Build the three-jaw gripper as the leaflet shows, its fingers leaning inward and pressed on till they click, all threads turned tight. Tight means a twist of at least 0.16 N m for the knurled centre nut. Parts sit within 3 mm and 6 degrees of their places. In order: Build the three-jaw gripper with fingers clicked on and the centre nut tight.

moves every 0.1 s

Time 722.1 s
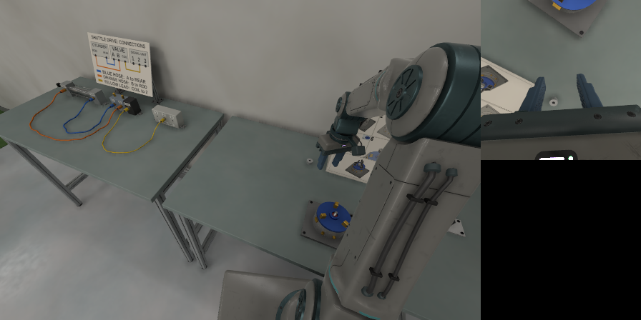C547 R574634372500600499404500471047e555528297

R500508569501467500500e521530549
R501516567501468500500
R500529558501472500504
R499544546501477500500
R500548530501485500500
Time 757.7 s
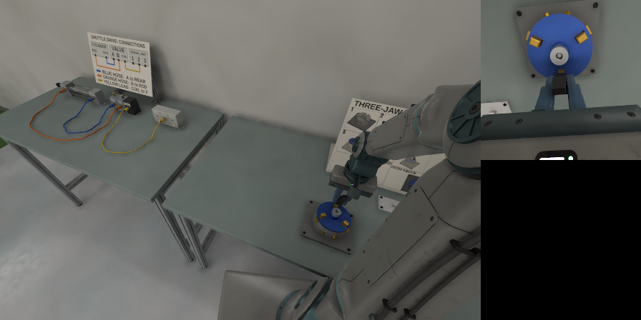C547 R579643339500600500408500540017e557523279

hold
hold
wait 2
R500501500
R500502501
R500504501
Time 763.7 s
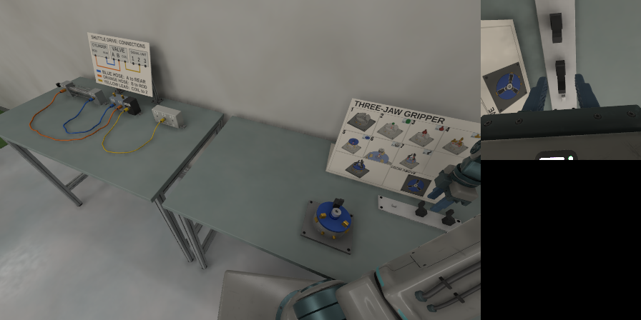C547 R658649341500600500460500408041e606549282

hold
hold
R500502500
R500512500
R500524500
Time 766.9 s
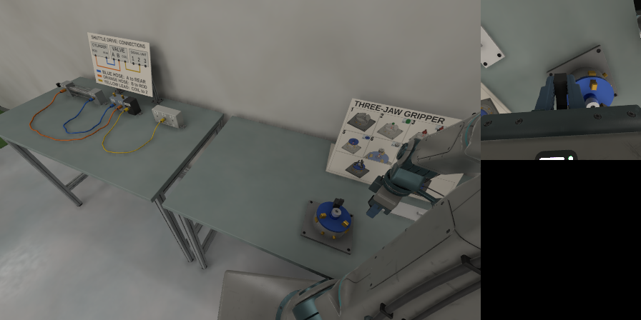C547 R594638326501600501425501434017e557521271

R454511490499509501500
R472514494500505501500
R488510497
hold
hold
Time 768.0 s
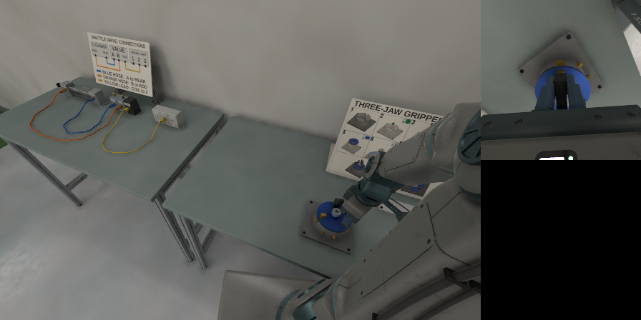C547 R581644323500600500420500441017e552521270

R500505500
R499505500
R500505500
R500506500
R500506500
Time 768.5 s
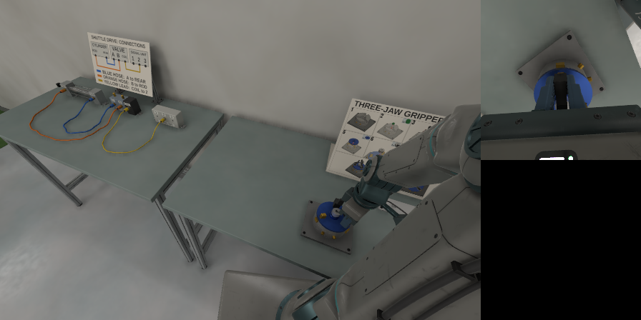C547 R581647323500600500420500441017e555521272

R500505500
R500506500
R500508500
hold
hold
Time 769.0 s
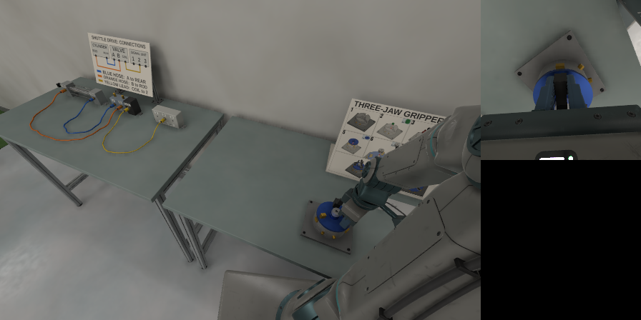C547 R581648324500600501420500441017e556521273

R500505500
R500502500
R500500500
R500498500
hold
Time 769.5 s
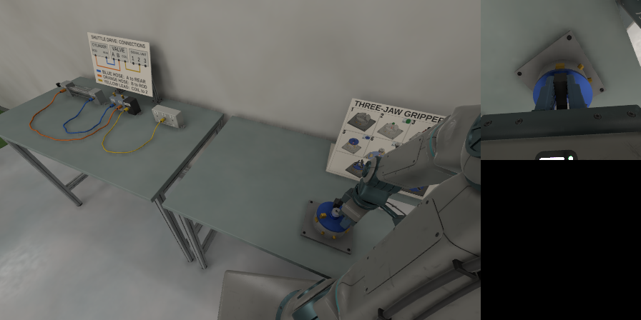C547 R581648323500600500420500441017e555521272

hold
hold
R500498501500500500510
hold
hold
R500500499
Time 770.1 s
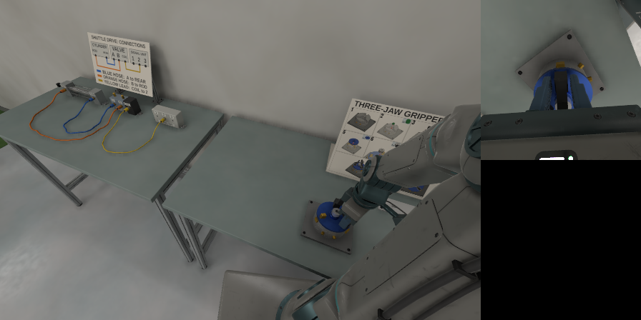C547 R581647324500600500420500441027e555521272

R500493499
R500479500
R503470501
R509471501500499500500
R524479502500496500500
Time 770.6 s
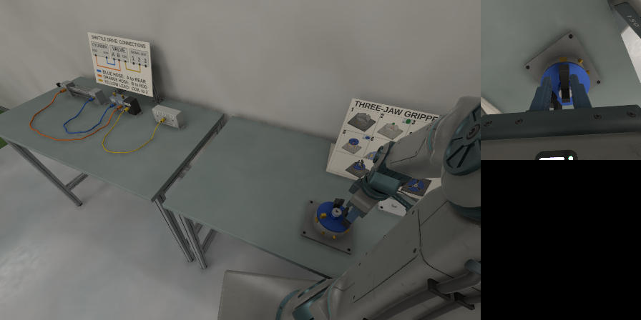C547 R583636324500600500420500440027e547520268

R543488504500493500500
R558494506499491501504
R566498507499490501500e548509510
R567500507500490500500e550512507
R567500506501490499500
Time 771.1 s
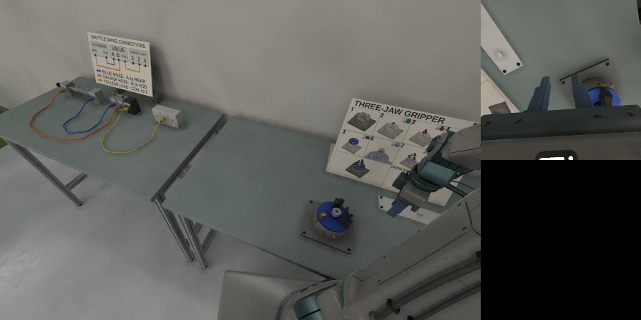C547 R614633327499600500431499427031e565523271

R567500506500489499504
R567500507500489499500
R567500507500490499500
R567499507500490499500
R567502507500490500503
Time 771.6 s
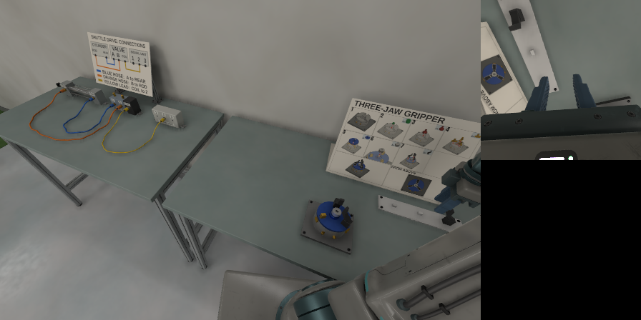C547 R649633330500600499446499416038e589534275

R567505507500490500500
R563515506500490499500
R556526507501491499500
R540533506501493499500
R522533503
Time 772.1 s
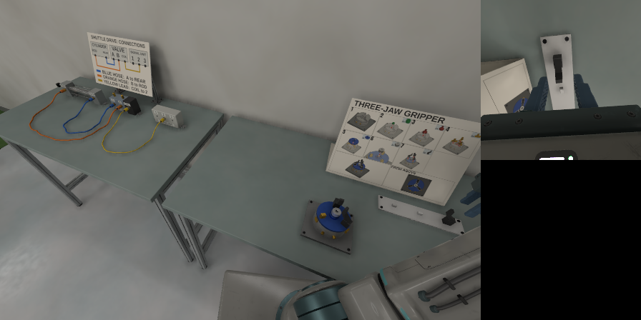C547 R676644332499600500459500409038e610553280

R507523502
R501511501
hold
R499500500500500500500
hold
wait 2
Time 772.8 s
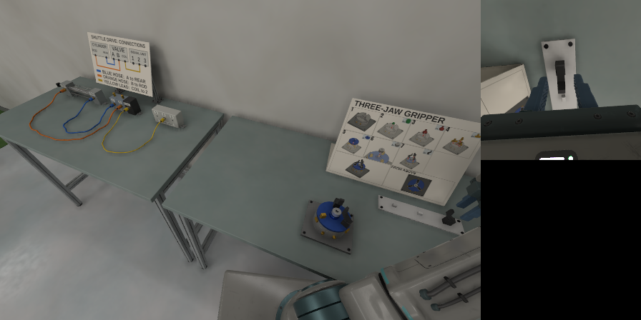C547 R677649332500600500459500409038e613556281

R500511500
R500524501500499500500
R500532500e511514501
R500531500
R500525500
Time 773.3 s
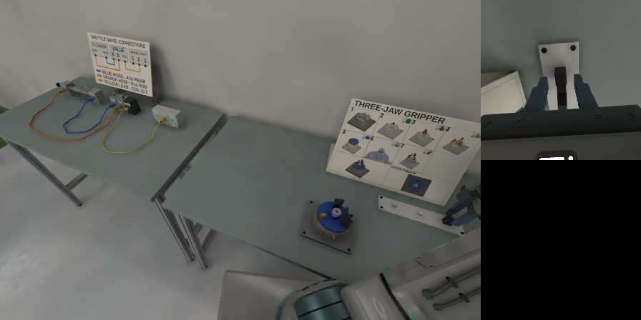C547 R677660333500600500460500408038e617561282

R500518500
R500509500
hold
hold
R499500500500500500462
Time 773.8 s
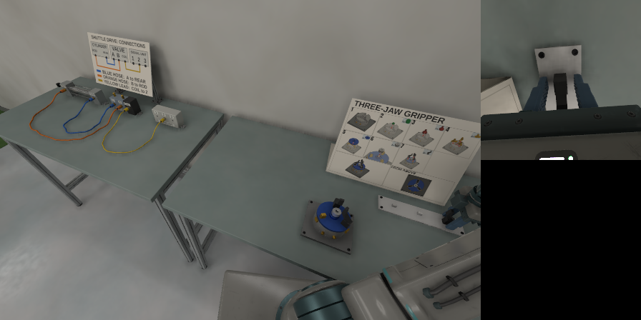C547 R677665333500600500460500408038e618563282

hold
hold
hold
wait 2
R500485501
R499469501500502500500
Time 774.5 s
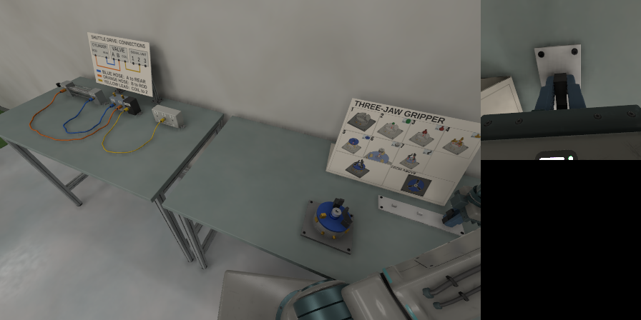C547 R677663333500600500460500408017e617562282

R491451500500506500500
R482444499500512500500
R468445499500521500500
R456452499500530500500
R445463498500536500500
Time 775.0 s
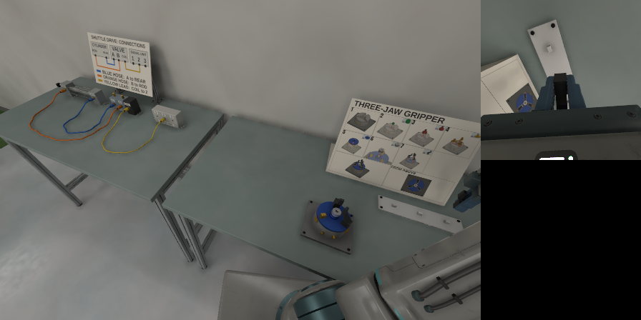C547 R665638332501600500435501424017e602544280

R438472498500541501500
R435480498500543501500
R434483499499544501500
R434484499499545501500
R434484498500545501500
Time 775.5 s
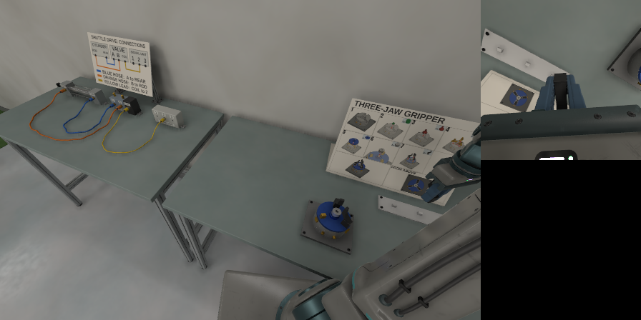C547 R632626332501600500401501489017e575527277

R434484498500545500500
R433484498500545500500
R433485499500545501500
R434486499500545501500
R434490499500545501500
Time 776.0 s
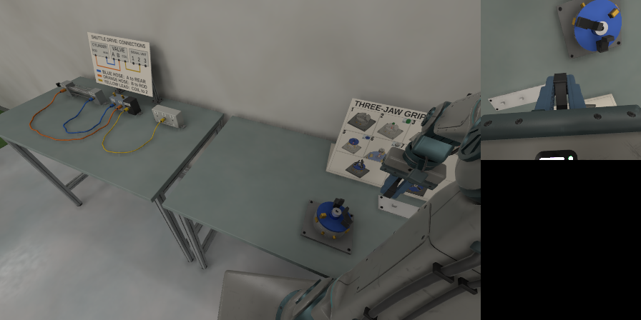C547 R598618331501600500423500564017e549520268

R433498499500545501500
R437513499500542501500
R445529499500537500500
R460546499500528500500
R474554499500518501500
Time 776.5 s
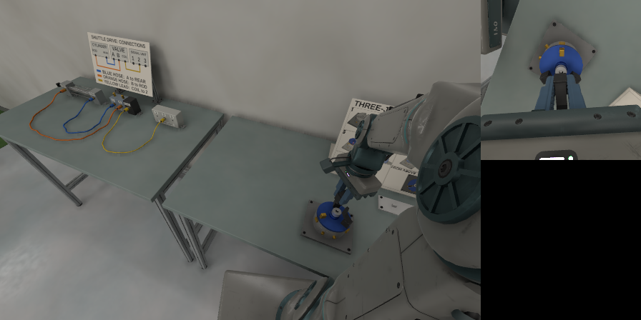C547 R569628330501600500480500598017e540519263

R487548500500509501500
R495534500
R498517500501501500500
R499506500
hold
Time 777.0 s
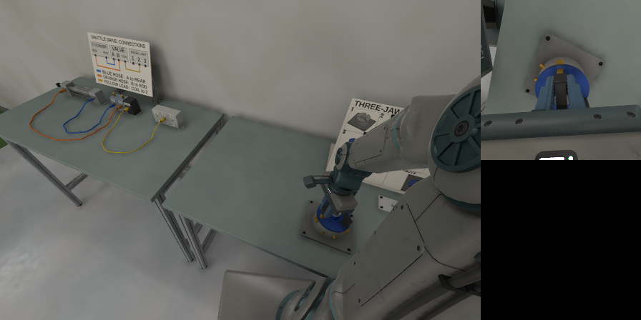C547 R565643330500600500489500599017e547520272

hold
hold
R500502499
R501504499
R501505500499501500500
R500505500
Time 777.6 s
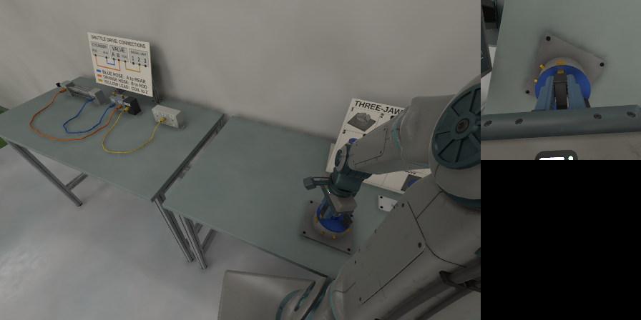C547 R565644330500600500489500599017e548521273

R500505500500500500500
R500505500
R500506500
R500506500
R500505500
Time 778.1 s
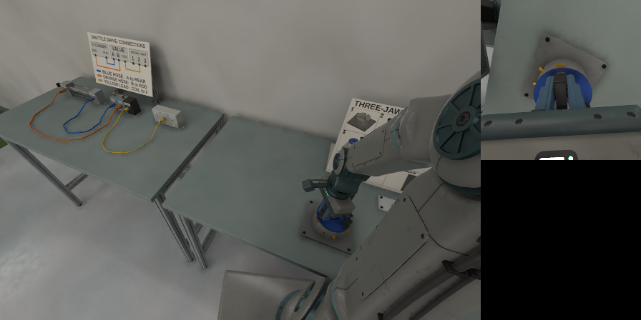C547 R565647330500600500489500599017e550521275

R500505500
R500506500e508502503
R500508500
hold
hold
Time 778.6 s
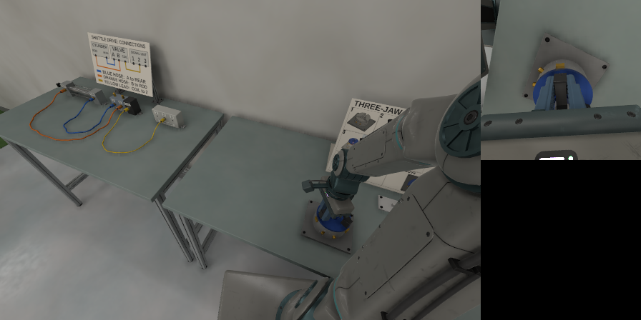C547 R565648330500600500489500599017e552521276

R500505500
R500502500
R500500500
R500498500
hold
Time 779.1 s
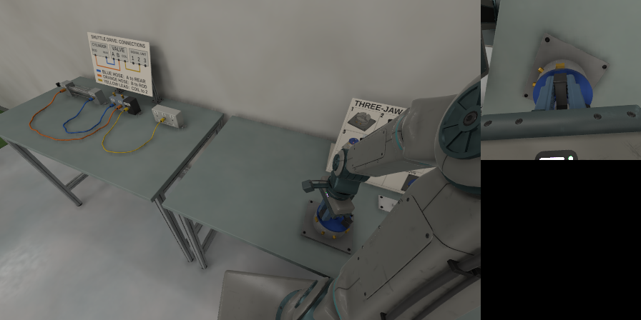C547 R565648330500600500489500599017e551521275

R500498500
hold
hold
R500500500
hold
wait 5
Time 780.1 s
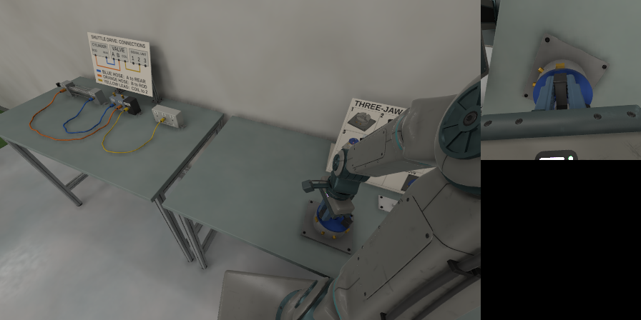C547 R565648330500600500489500599017e552521275

hold
R500500500500500500510
hold
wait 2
R500497500
R500485500
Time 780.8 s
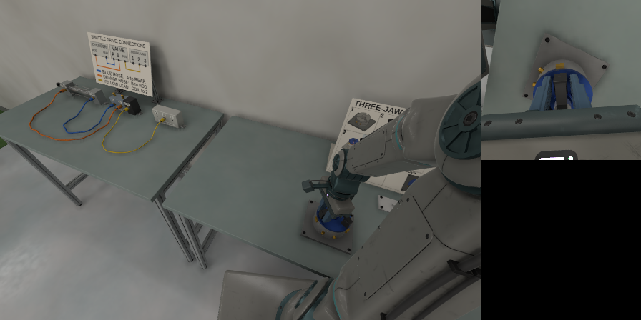C547 R565647330500600500489500599027e551521275

R501471500500500500503
R501456499
R503447499500500500518
R507444497
R511449495500500500523
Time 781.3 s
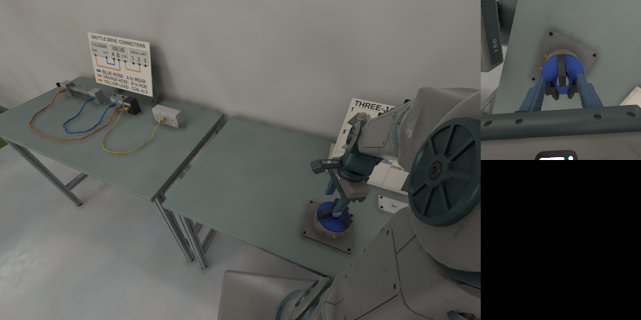C547 R567625329500600500489500599047e536520261

R515464493
R516480493
R511493495
hold
hold
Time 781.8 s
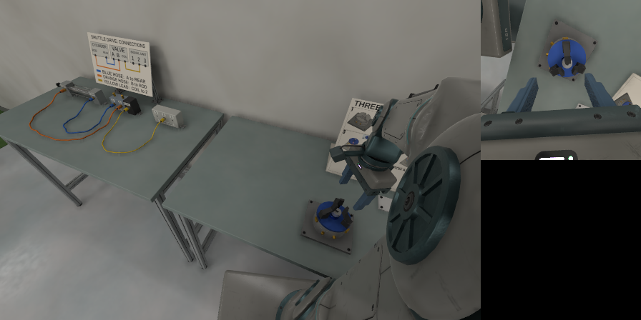C547 R572615327500600500489500599070e531520257

hold
hold
hold
hold
hold
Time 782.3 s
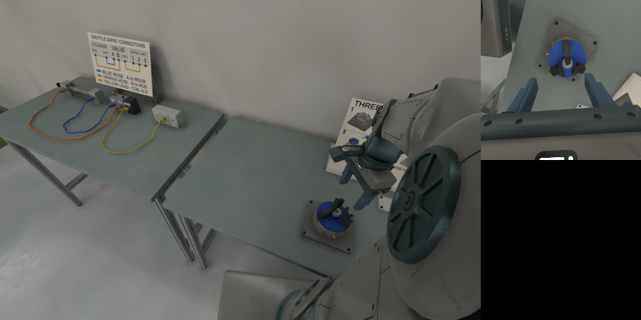C547 R572615327500600500489500599070e532520257

hold
hold
hold
hold
hold
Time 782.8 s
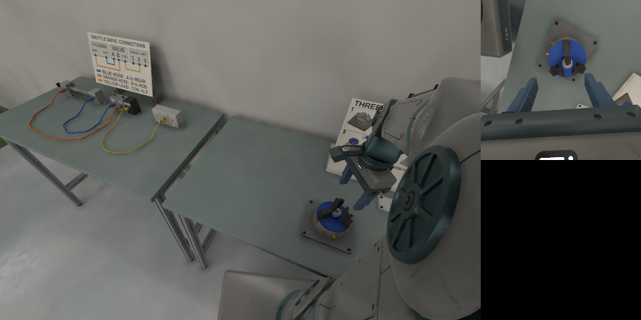C547 R572615327500600500489500599070e532520257

done
